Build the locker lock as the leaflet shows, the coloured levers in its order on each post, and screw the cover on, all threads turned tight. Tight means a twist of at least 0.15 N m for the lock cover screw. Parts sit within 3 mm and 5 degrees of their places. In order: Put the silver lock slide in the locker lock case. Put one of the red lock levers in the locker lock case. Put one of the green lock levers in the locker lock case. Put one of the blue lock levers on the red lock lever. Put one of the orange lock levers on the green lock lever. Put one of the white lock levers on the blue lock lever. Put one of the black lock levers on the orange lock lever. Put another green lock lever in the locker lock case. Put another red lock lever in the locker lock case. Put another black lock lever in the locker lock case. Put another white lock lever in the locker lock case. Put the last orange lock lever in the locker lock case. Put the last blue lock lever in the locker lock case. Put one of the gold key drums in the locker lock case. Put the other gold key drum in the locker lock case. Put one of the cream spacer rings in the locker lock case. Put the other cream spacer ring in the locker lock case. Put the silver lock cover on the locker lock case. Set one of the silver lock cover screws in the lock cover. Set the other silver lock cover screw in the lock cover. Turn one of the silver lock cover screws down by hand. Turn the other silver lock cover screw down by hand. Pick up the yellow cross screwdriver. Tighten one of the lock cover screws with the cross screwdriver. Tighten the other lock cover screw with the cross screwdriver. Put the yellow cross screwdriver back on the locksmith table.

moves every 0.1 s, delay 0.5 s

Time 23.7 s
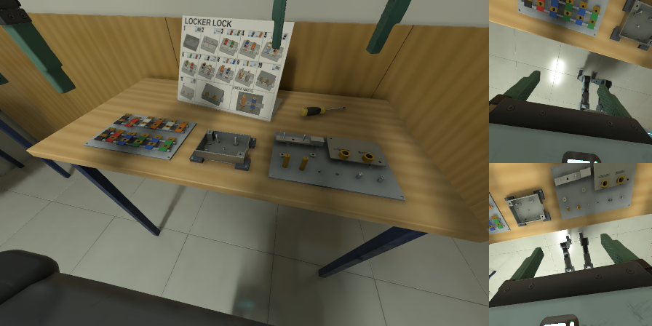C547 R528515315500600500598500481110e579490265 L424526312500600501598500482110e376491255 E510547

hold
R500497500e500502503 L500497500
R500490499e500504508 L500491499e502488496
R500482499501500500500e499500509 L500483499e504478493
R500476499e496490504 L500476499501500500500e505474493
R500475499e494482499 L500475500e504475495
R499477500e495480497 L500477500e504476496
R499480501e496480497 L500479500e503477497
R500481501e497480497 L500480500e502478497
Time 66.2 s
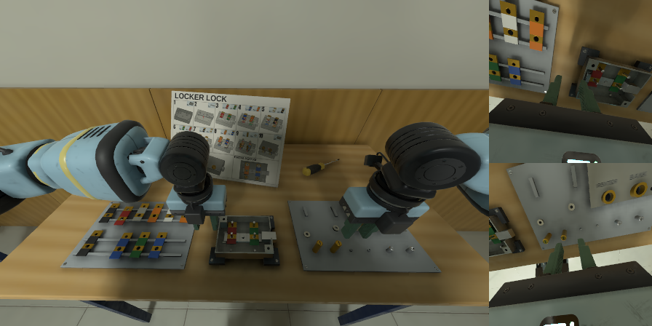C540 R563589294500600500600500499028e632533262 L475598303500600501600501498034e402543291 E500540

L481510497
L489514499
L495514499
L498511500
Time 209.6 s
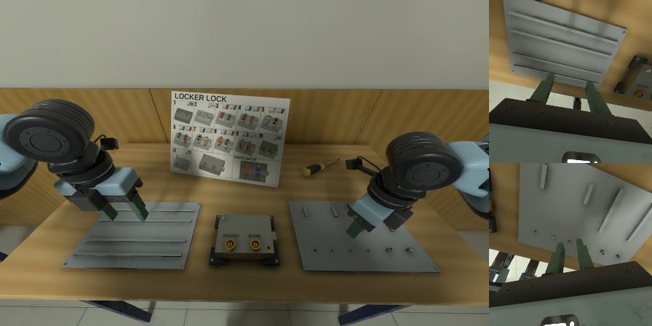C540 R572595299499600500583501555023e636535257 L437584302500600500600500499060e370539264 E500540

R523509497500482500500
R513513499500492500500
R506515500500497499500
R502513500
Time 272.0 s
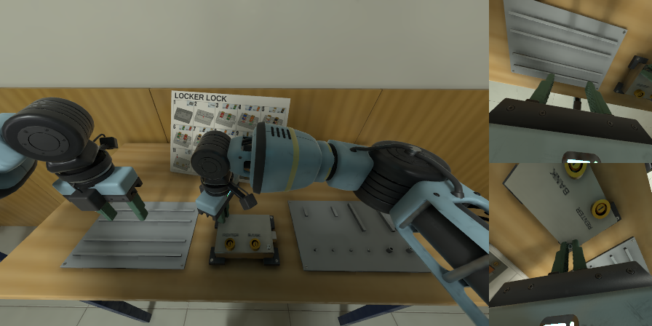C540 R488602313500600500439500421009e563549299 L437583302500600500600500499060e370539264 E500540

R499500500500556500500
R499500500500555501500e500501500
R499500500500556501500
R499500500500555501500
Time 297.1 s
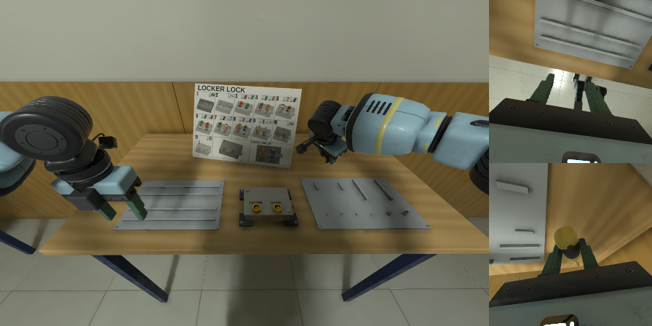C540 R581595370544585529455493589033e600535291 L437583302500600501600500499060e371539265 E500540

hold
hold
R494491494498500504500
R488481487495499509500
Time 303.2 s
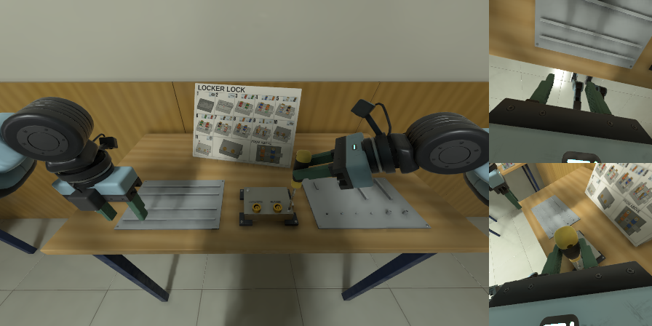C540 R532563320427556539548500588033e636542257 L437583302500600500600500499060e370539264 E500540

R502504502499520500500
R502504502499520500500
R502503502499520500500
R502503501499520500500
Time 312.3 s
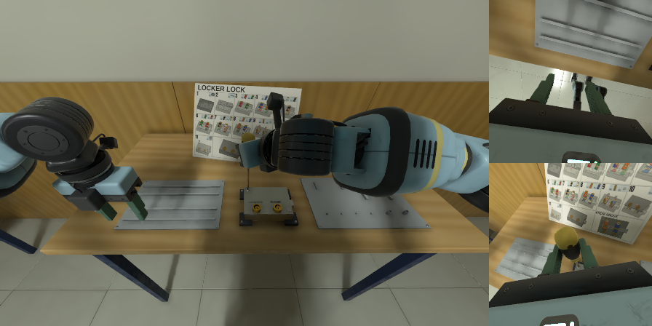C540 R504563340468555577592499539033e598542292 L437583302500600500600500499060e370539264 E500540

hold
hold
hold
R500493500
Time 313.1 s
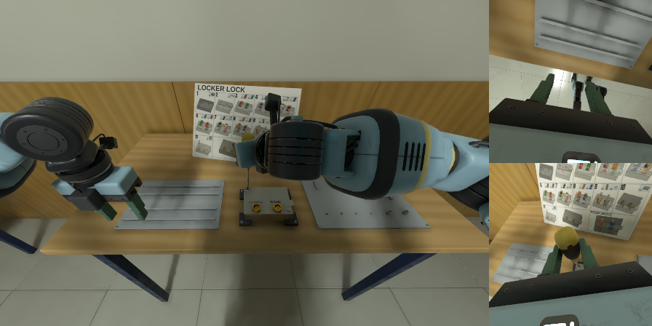C540 R505563340474555580595499532033e595542293 L437583302500600500600500499060e370539264 E500540

R512497505493491495500
R519499507490487493500
R524499508487483491500
R527499509485481490500
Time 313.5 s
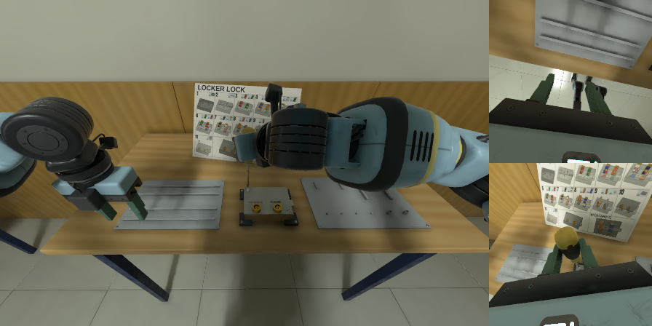C540 R505559340473555579595499533033e595540293 L437583302500600500600500499060e370539264 E500540

R528501510485481489500
R529504510487481488500e502493498
R530507510488480486500e498492500
R531510510490480485500
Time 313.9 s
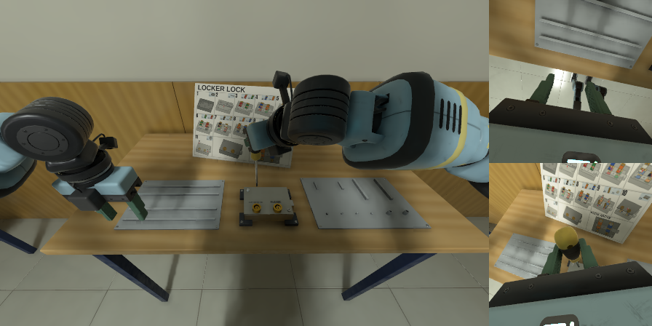C540 R512558342467568566588496548033e604537288 L437583302500600500600500499060e370539264 E500540

R530513510491480484500
R531516509491480483500
R531516510491480483500
R532517512494480483500
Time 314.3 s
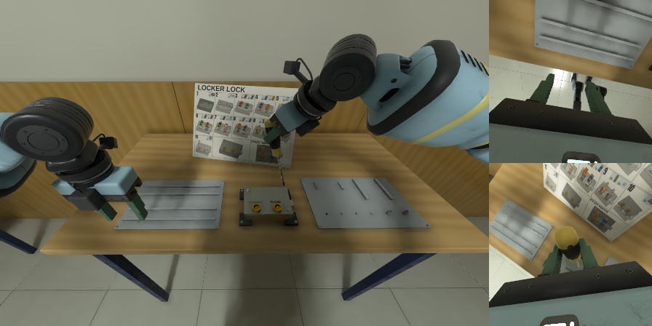C540 R523558346464583542572496569033e606535287 L437583302500600500600500499060e370539264 E500540

R533518513497481482500
R534520513498481481500
R534521514499480480500
R534522515500480481500
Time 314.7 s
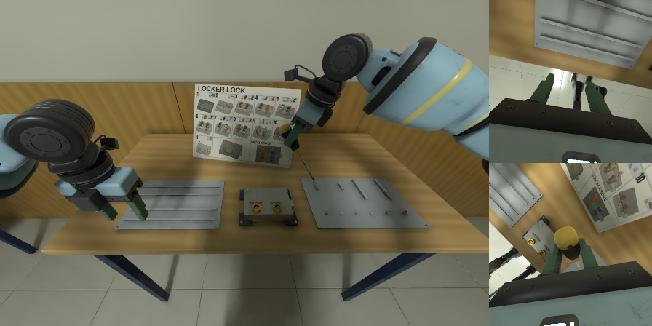C540 R536564351475595519547495588033e602534289 L437584302500600500600500499060e370539264 E500540

R533524515501480481500e496503503
R533527516503481481500e501503500
R533528517505481482500
R532528518506481483500
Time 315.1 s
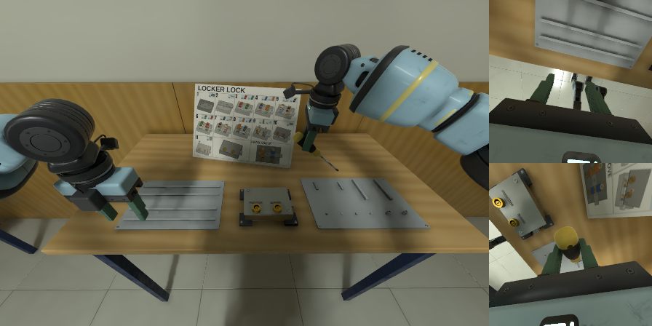C540 R553573356501600506513494599033e596534292 L437584302500600500600500499060e370539264 E500540

R530530516506481483500
R523521513505485487500
R515514508503490492500
R506506504502496496500
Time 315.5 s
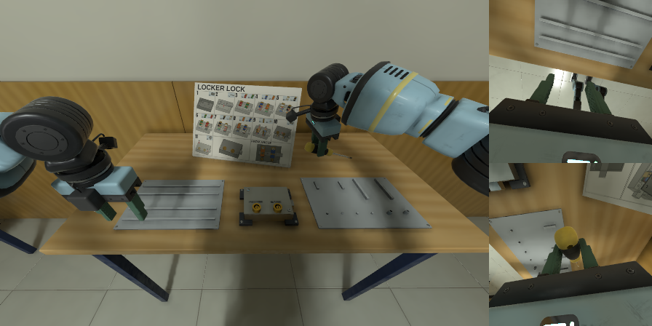C540 R568584363526596512482493598033e596535292 L437583302500600500600500499060e370538264 E500540

R502502501
hold
hold
B503498500
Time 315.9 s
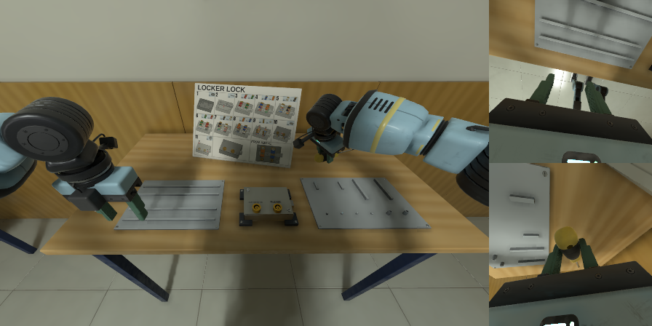C540 R578594368541588526458493590033e599539291 L437583302500600500600500499060e370539264 E500540

B510492501
B521484501
B531476502
B537472502
B538471503
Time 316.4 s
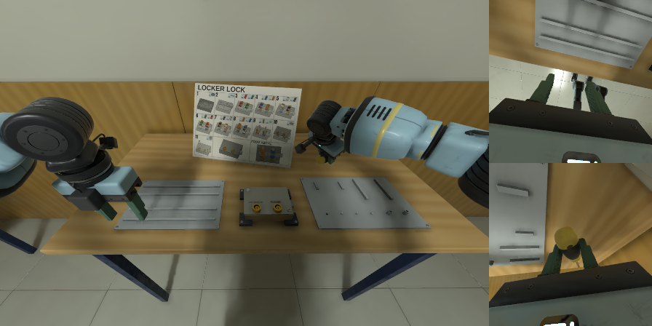C540 R580595370543586529454493589033e600540291 L437583302500600500600500499060e370539264 E500540

B535473502
B529478502
B519485501
B508493501
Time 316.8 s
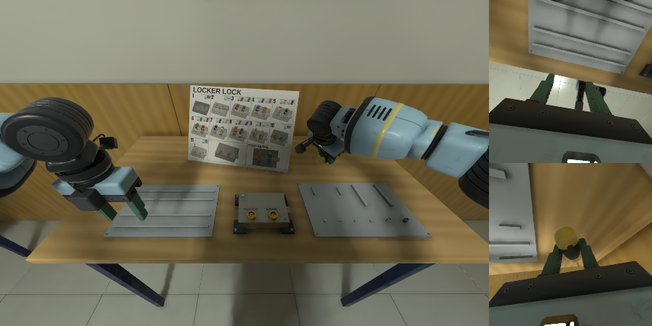C540 R580595370543586529455493589033e602540293 L437583302500600501600500499060e372539266 E500540

hold
hold
hold
hold
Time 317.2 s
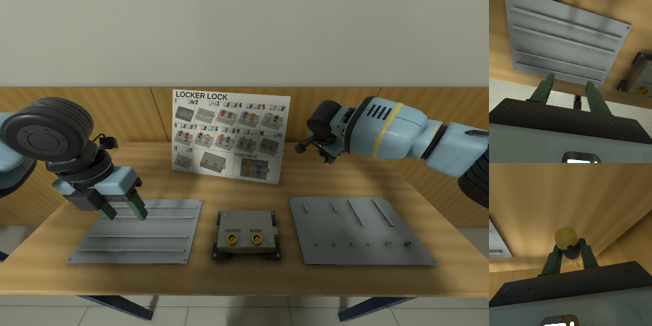C540 R580596369542586529455493589033e599540290 L437583302500600500600500499060e370539264 E500540

hold
hold
hold
R494506499
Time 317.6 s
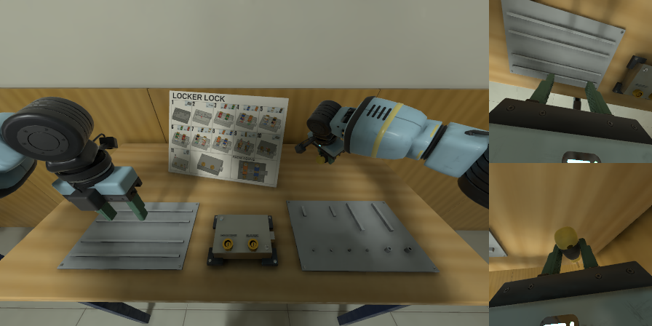C540 R580595370543586529455493589033e600540291 L437583302500600500600500499060e370539265 E500540

R487514499
R481520499
R479522499
R484520499
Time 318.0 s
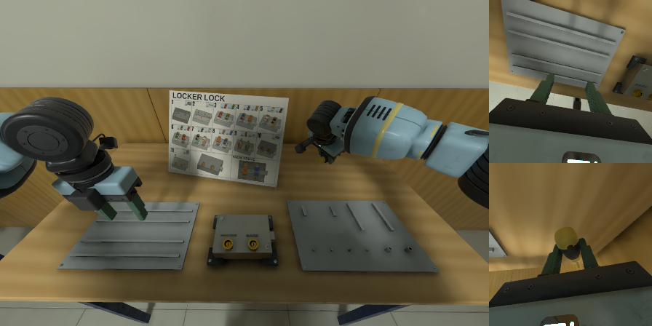C540 R580595370543586529455493589033e600540291 L437583302500600500600500499060e370539264 E500540

R490514499
R496510499
R498508500
R499505500
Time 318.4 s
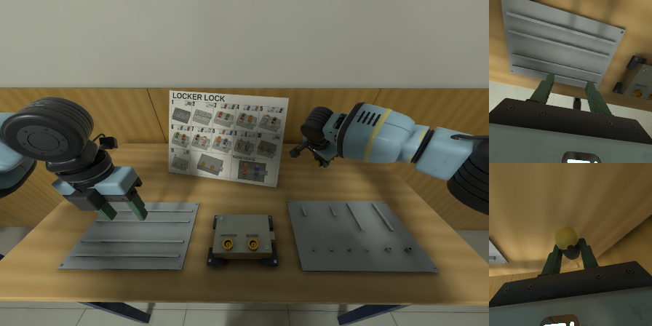C540 R575601369543586529455493589033e597543292 L437583302500600500600500499060e370539264 E500540

hold
hold
R501500500500500500510
hold
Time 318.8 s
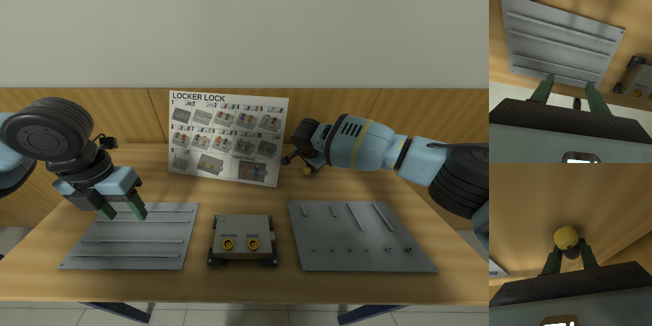C540 R570608369543586529455493589033e593547294 L437583302500600500600500499060e370539264 E500540

hold
hold
hold
hold
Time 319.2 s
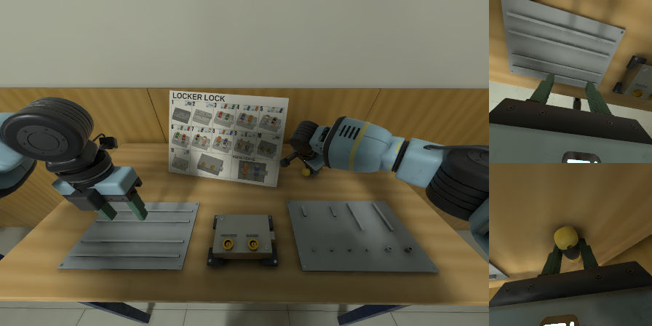C540 R570609369543586529455493589033e593548294 L437583302500600500600500499060e370539264 E500540

R500490500
R500479500
R502467498e505482498
R506460494e510475495
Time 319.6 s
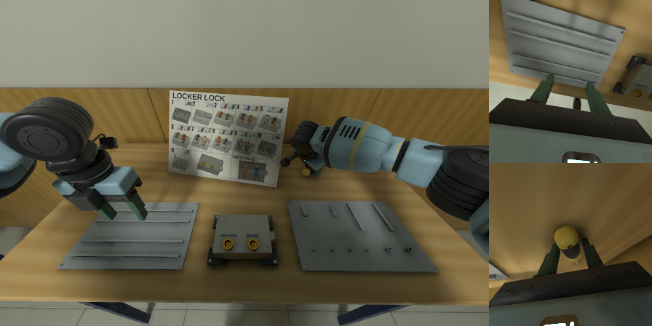C540 R570609369543586529455493589043e593548294 L437583302500600500600500499060e370539264 E500540

R515460486e520476490
R522466478e530482484
R529473473
R531478471
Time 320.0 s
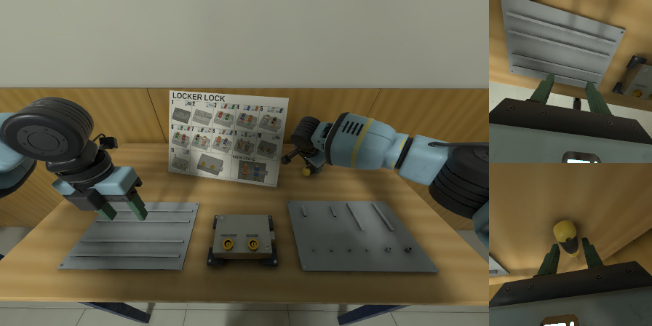C540 R570605369543586529455493589043e594546293 L437583302500600500600500499060e370539264 E500540

R531479470
R528481472
R522486478
R515491486
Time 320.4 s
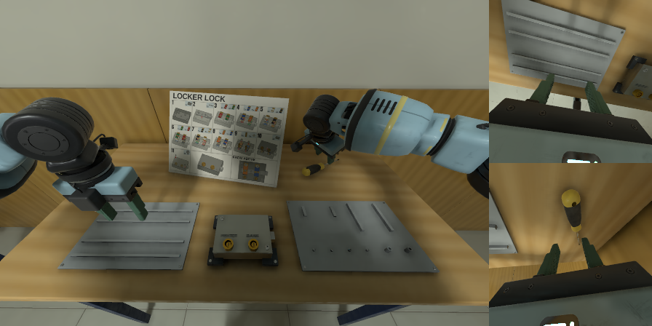C540 R576588363543586529454493589043e603536289 L437583302500600500600500499060e370539264 E500540

R507495493
R502499498
hold
hold
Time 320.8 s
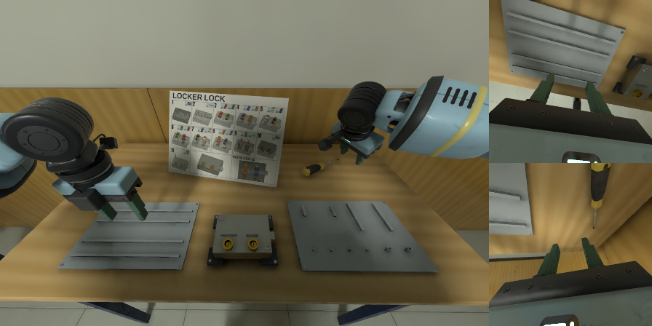C540 R589579350542586529454492589043e618532278 L437583302500600500600500499060e370539264 E500540

R500500500
hold
hold
hold
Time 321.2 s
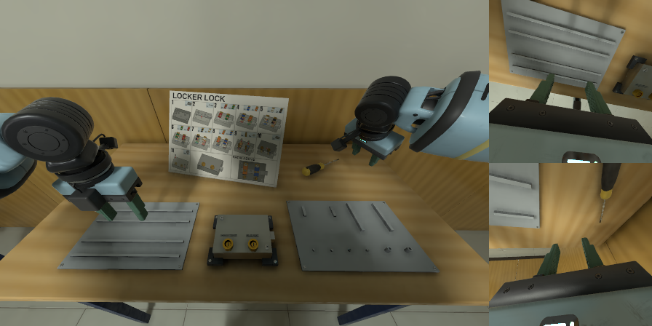C540 R593577346542586529455493589043e622532274 L437583302500600500600500499060e370539264 E500540

hold
hold
hold
hold
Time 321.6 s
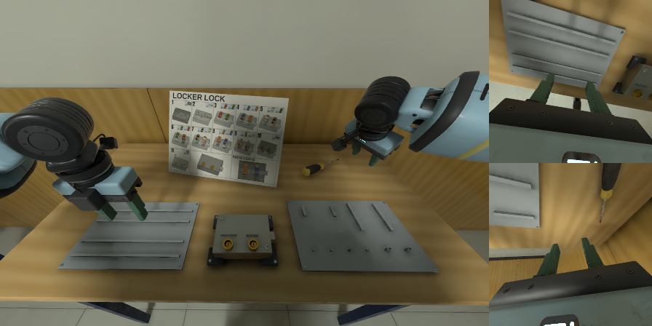C540 R593577346542586529455493589043e622532274 L437583302500600500600500499060e370539264 E500540

hold
hold
hold
hold
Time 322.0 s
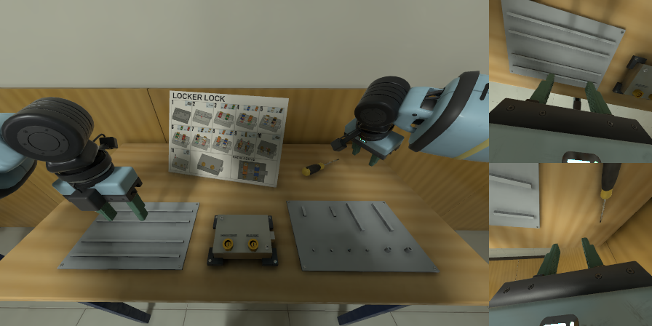C540 R593577346542586529455493589043e622532274 L437583302500600500600500499060e370539264 E500540

done
